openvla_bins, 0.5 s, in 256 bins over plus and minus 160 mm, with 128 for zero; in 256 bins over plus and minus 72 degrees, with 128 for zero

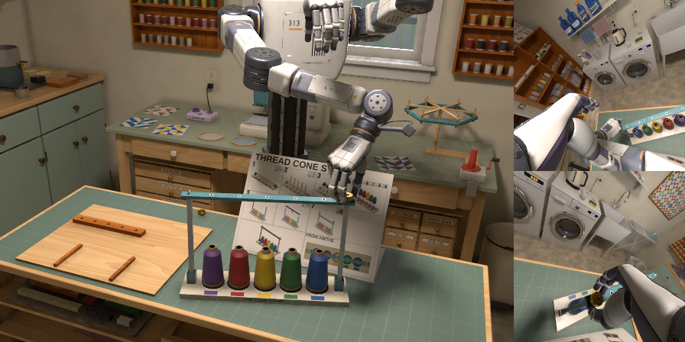R 218 57 1246, -2 92 40, -74 25 -62, 31, tips 15 24 124, 24 70 125, 6 70 126, -10 41 59, -22 41 52. L 132 -298 1193, -2 92 40, -16 -40 90, 96, tips 15 12 123, 21 -106 124, 4 -106 125, -13 -107 122, -28 -104 102. Base. Camera 840, 2 -92 -40

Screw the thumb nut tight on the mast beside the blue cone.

128 128 128 130 36 88 85 128 128 128 128 128 128 128 128 128 128 127 131 128 127 132 128 128 128 128 128 128 255 128 128 128 128 128 128 128 128 128 128 128 128 128 128 128 128 128 128
